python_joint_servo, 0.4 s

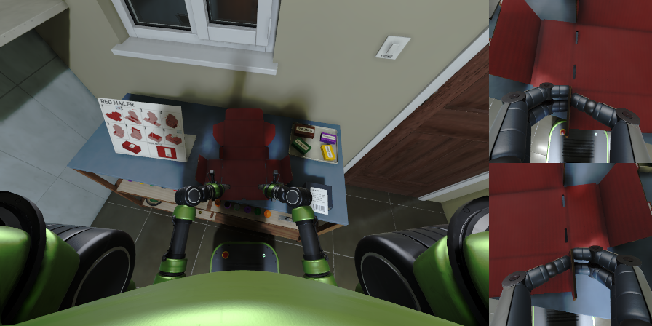R joints -8 -24 122 39 -65 79, 429 -118 51, 56 0 -83, 0 -100 0, 0, tips 0 -6 129, 12 10 130, -12 8 131. L joints -5 -24 122 41 -67 77, 428 130 51, 55 0 -83, 0 -100 1, 0, tips 0 7 128, 12 -8 130, -12 -7 130. Torso joints 644. Base. Camera 98 1 833, 50 0 -86, 1 -100 0
right.servo_j([-0.141, -0.419, 2.125, 0.689, -1.136, 1.375])
right.gripper.move(0.000)
right.move_thumb(0.000, -0.006, 0.129)
right.move_index(0.012, 0.010, 0.130)
right.move_middle(-0.012, 0.008, 0.131)
left.servo_j([-0.084, -0.425, 2.129, 0.721, -1.170, 1.338])
left.gripper.move(0.000)
left.move_thumb(0.000, 0.007, 0.128)
left.move_index(0.012, -0.008, 0.130)
left.move_middle(-0.012, -0.007, 0.130)
torso.move(0.644)
base.move(0.000, 0.000, 0.000)

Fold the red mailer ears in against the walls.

right.servo_j([-0.135, -0.362, 2.115, 0.668, -1.244, 1.463])
right.move_thumb(0.000, 0.007, 0.119)
right.move_index(0.012, -0.001, 0.123)
right.move_middle(-0.012, -0.005, 0.123)
left.servo_j([-0.077, -0.371, 2.120, 0.704, -1.273, 1.413])
left.move_thumb(0.000, -0.006, 0.119)
left.move_index(0.012, 0.002, 0.124)
left.move_middle(-0.012, 0.004, 0.124)
